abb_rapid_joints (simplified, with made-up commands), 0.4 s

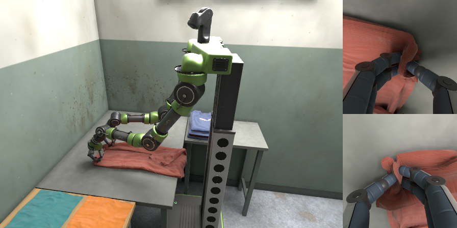R joints -14 22 71 -16 -56 -154, 654 -106 841, 0 0 -100, -99 13 0, 2, tips 0 -14 146, 12 6 147, -12 6 147. L joints -16 26 65 -18 -54 -152, 670 76 840, 0 0 -100, 99 10 0, 2, tips 0 17 144, 12 -3 146, -12 -2 146. Torso joints 678. Base. Camera 65 1120 1760, 10 -88 -46, -99 -12 2
T_ROB_R: MoveAbsJ [-13.9,21.6,71.4,-16.4,-55.8,-154.1], v10, fine, tool0;
T_ROB_R: g_MoveTo 2.3;
T_ROB_R: Set_thumb [0.0,-13.6,145.5];
T_ROB_R: Set_index [11.5,5.9,147.0];
T_ROB_R: Set_middle [-11.5,5.7,146.8];
T_ROB_L: MoveAbsJ [-16.4,25.9,64.6,-17.6,-53.9,-152.2], v10, fine, tool0;
T_ROB_L: g_MoveTo 2.3;
T_ROB_L: Set_thumb [0.0,16.9,143.7];
T_ROB_L: Set_index [11.5,-3.1,145.6];
T_ROB_L: Set_middle [-11.5,-2.0,145.8];
Set_torso [677.6];
Set_base [0.0,0.0,0.0];

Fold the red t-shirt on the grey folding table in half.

T_ROB_R: MoveAbsJ [-14.2,19.6,78.5,-16.3,-59.6,-155.1], v80, fine, tool0;
T_ROB_R: g_MoveTo 0.0;
T_ROB_R: Set_thumb [0.0,18.2,126.7];
T_ROB_R: Set_index [11.5,-19.1,132.7];
T_ROB_R: Set_middle [-11.5,-18.9,132.5];
T_ROB_L: MoveAbsJ [-16.6,23.6,72.3,-17.1,-58.0,-153.4], v80, fine, tool0;
T_ROB_L: g_MoveTo 0.0;
T_ROB_L: Set_thumb [0.0,-10.2,129.7];
T_ROB_L: Set_index [11.5,18.5,133.0];
T_ROB_L: Set_middle [-11.5,20.8,132.9];
Set_base [0.1,0.0,0.0];
